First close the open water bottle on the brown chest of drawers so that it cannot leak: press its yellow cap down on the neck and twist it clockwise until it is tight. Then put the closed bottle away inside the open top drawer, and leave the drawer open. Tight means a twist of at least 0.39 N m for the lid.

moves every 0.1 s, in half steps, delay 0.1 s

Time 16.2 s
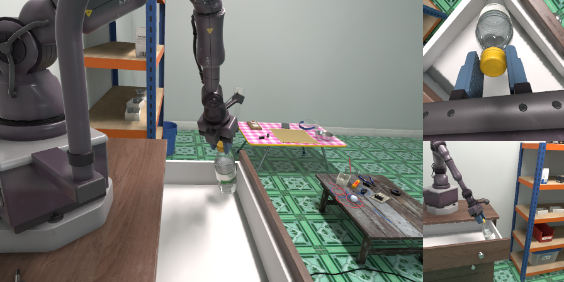C522 R512580435521586547589502455031e488474375

R500498500500498498500
hold
hold
hold
hold
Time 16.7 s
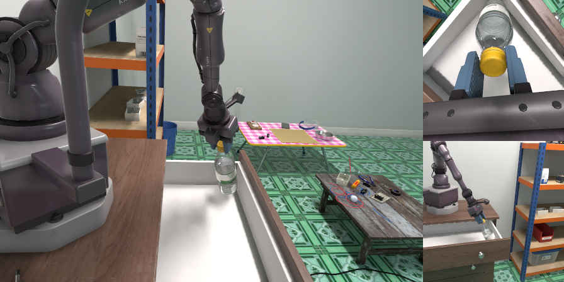C522 R512580435522586546589502455031e488474375

R500502502
R501506504
R503510505
R501514504
R501516504502502502500
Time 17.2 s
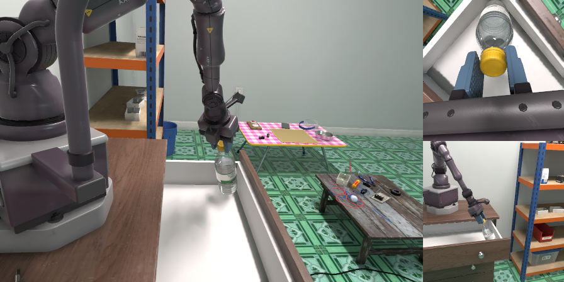C522 R512580435522586547589502455031e488474376

R501516504503510507500
R501516504504518511500
R499516504504522513500
R499518504504522513500
R499518504504524515500
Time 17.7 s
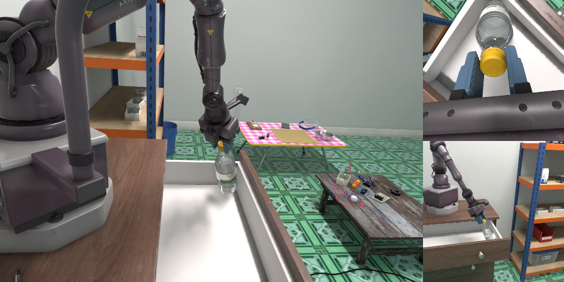C522 R513580436522585548583509445031e489475375

R499518504504522515500
R497520504502518510500
R500498500498496498500
hold
hold
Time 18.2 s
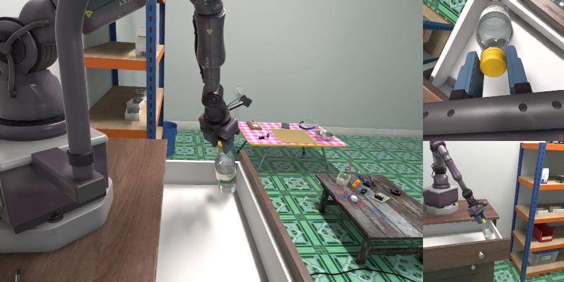C522 R513580435522586547579513440031e489475375

hold
hold
R498482498502496498500
R495462493502490498500
R492452489501476496500
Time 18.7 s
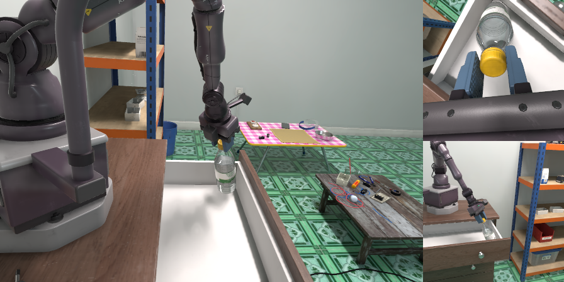C522 R513577435521586547580512441031e488473375

R484454483499462494500
R483468481501458494500
R483488479501456494500
R483506479501454494500
R485520478501456492500
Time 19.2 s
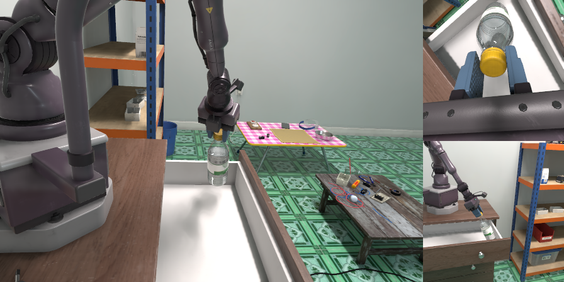C522 R508570430507586551596508474031e484468366

R488534474501456492500
R489544468501458492508
R494548457501470492500e521542467
R502548444501482494500e513530478
R504552436496490497500e509520491
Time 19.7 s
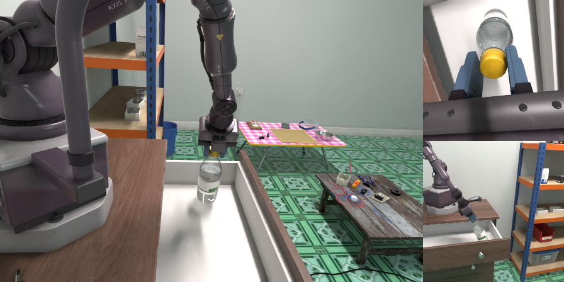C522 R506580421495585552600501509032e490477357

R506558436490496499500e510520501
R505562438486500498500e513524508
R505562442484502498500e514526512
R506562446484502500500e515530519
R505568450484500500500e517536521
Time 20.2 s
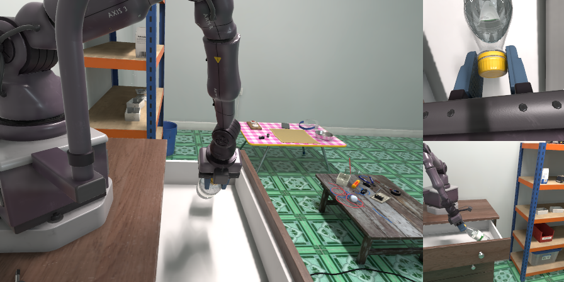C522 R508595404495590544599499512031e492483355

R505568456484500498500
R504568462484500498500
R505570468488502498500
R504566476490500499500
R502552484
